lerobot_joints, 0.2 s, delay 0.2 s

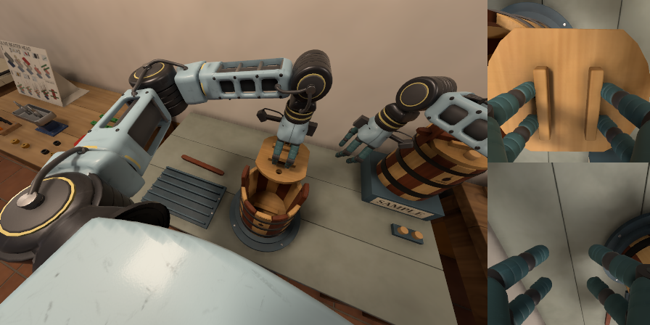R joints 95 29 -97 74 104 -78 -134, 564 -102 225, 1 21 -98, -100 3 0, 36, tips 18 -26 131, 19 26 131, -19 26 131, -19 -25 131. L joints 89 30 -80 104 -89 100 83, 432 69 263, 0 1 -100, 99 14 0, 57, tips 18 36 131, 19 -37 131, -19 -37 131, -19 36 131. Torso joints 706. Base. Head 28 55. Camera 119 34 635, 50 27 -82, 47 -88 0
{"right_j1.pos": 95.3, "right_j2.pos": 28.7, "right_j3.pos": -96.7, "right_j4.pos": 74.1, "right_j5.pos": 103.8, "right_j6.pos": -78.3, "right_j7.pos": -134.2, "right_grip.pos": 32, "right_thumb_x.pos": 18.3, "right_thumb_y.pos": -26.1, "right_thumb_z.pos": 130.8, "right_index_x.pos": 18.6, "right_index_y.pos": 26.3, "right_index_z.pos": 130.6, "right_middle_x.pos": -18.6, "right_middle_y.pos": 26.4, "right_middle_z.pos": 130.9, "right_ring_x.pos": -18.6, "right_ring_y.pos": -25.5, "right_ring_z.pos": 131.0, "left_j1.pos": 89.0, "left_j2.pos": 29.8, "left_j3.pos": -80.1, "left_j4.pos": 104.4, "left_j5.pos": -88.8, "left_j6.pos": 100.0, "left_j7.pos": 82.8, "left_grip.pos": 51, "left_thumb_x.pos": 18.2, "left_thumb_y.pos": 35.9, "left_thumb_z.pos": 130.5, "left_index_x.pos": 18.6, "left_index_y.pos": -36.9, "left_index_z.pos": 131.0, "left_middle_x.pos": -18.6, "left_middle_y.pos": -37.1, "left_middle_z.pos": 131.3, "left_ring_x.pos": -18.6, "left_ring_y.pos": 35.8, "left_ring_z.pos": 131.0, "t1.pos": 706.3, "forward.pos": 0.0, "left.pos": 0.0, "turn_left.pos": 0.0, "pan.pos": 28.1, "tilt.pos": 55.0}

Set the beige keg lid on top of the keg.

{"right_j1.pos": 95.3, "right_j2.pos": 28.8, "right_j3.pos": -96.7, "right_j4.pos": 74.3, "right_j5.pos": 103.7, "right_j6.pos": -78.3, "right_j7.pos": -134.1, "right_grip.pos": 33, "right_thumb_x.pos": 18.3, "right_thumb_y.pos": -26.2, "right_thumb_z.pos": 130.8, "right_index_x.pos": 18.6, "right_index_y.pos": 26.1, "right_index_z.pos": 130.6, "right_middle_x.pos": -18.6, "right_middle_y.pos": 26.5, "right_middle_z.pos": 130.8, "right_ring_x.pos": -18.6, "right_ring_y.pos": -25.1, "right_ring_z.pos": 130.6, "left_j1.pos": 88.8, "left_j2.pos": 31.0, "left_j3.pos": -79.8, "left_j4.pos": 108.2, "left_j5.pos": -88.4, "left_j6.pos": 99.8, "left_j7.pos": 85.4, "left_grip.pos": 37, "left_thumb_x.pos": 18.1, "left_thumb_y.pos": 24.8, "left_thumb_z.pos": 128.8, "left_index_x.pos": 18.6, "left_index_y.pos": -17.9, "left_index_z.pos": 127.9, "left_middle_x.pos": -18.6, "left_middle_y.pos": -19.0, "left_middle_z.pos": 128.8, "left_ring_x.pos": -18.6, "left_ring_y.pos": 18.0, "left_ring_z.pos": 127.9, "t1.pos": 706.4, "forward.pos": 0.0, "left.pos": -0.2, "turn_left.pos": 0.0, "pan.pos": 28.1, "tilt.pos": 55.0}
